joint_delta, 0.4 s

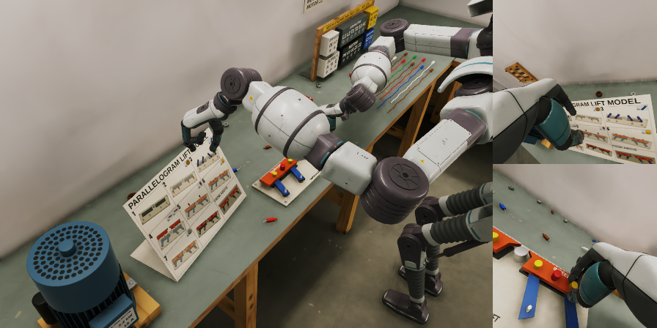R joints 106 18 -102 119 -147 93 -73, 583 129 64, 4 1 -100, 100 -3 4, 13, tips 21 39 154, 34 74 155, 9 72 155. L joints 90 88 -48 94 64 -77 45, 662 738 344, 0 0 -100, -78 -63 0, 22, tips 21 -29 153, 22 -87 155, 9 -54 93. Torso joints 422. Base. Camera -5 1363 1085, 47 -58 -67, -78 -63 0

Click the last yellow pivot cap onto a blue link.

R500500500500500500500504t501499500i500502500m500504500 L500500500500500500500501t500500500i500500500m500500500
